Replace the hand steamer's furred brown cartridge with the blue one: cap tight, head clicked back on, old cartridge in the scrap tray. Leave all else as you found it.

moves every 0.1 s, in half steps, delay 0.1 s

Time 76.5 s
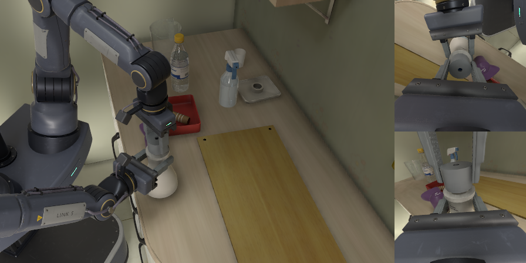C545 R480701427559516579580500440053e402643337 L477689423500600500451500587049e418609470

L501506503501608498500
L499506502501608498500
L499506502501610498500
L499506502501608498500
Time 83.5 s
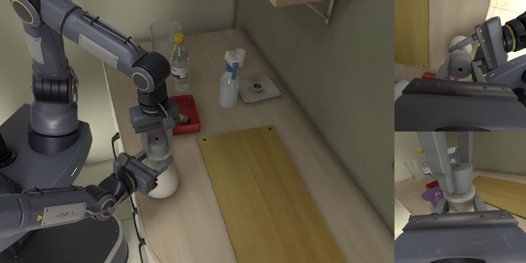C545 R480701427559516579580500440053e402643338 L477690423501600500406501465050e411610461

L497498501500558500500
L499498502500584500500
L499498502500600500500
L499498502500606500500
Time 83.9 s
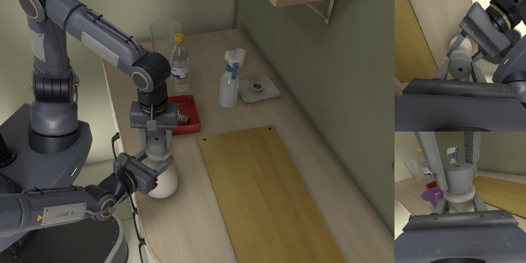C545 R480701427559516579580500440053e402643338 L477690423500600500402500522050e415609466

L497498501501608498500e518500518
L497498501501606498500
L499498502501606498500
L499500502501606498500
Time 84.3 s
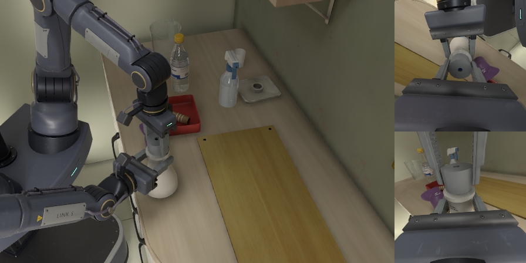C545 R480701427559516579580500440053e402643337 L477690423500600499448501585050e418609471

L499500502501606498500
L499498502501608498500
L499500502501608498500
L499498502501608498500
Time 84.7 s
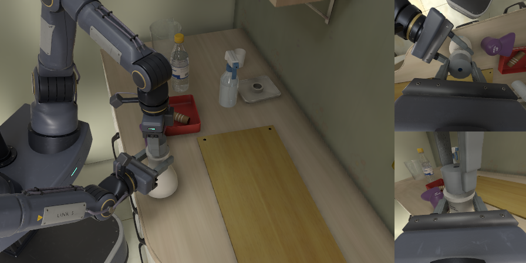C545 R480701427559516579580500440053e402643338 L477690423500600500525500597050e422609475

L499498502501606498500
L499498502499606497500
L499498502499606497500
L497498501499606497500
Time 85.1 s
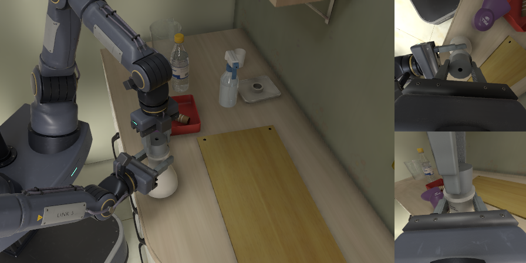C545 R480701427559516579580500440053e402642338 L477690423499600500587501550050e426610479

L497500501499608497500
L498500499499608497500e508504506
L500500500499606497500
L498500499499608497500
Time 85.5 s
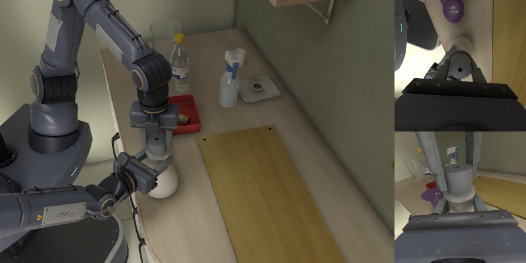C545 R480701427559516579580500440053e402643338 L477690423500600500596500473050e428611481

L499500502499608497500
L497498501499610497500
L497500501498608499500
L497500501498606499500
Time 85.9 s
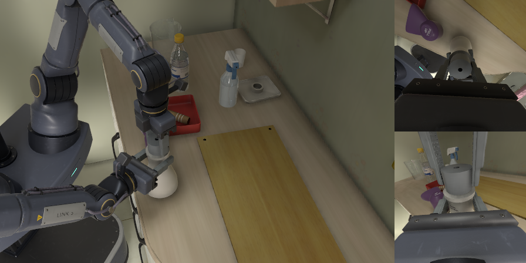C545 R480701427559516579580500440053e402642338 L477690423500600500548500412050e431612484

L497500501498600499500
L497500501498582499500
L497498501500558500500
L498498499500528500500
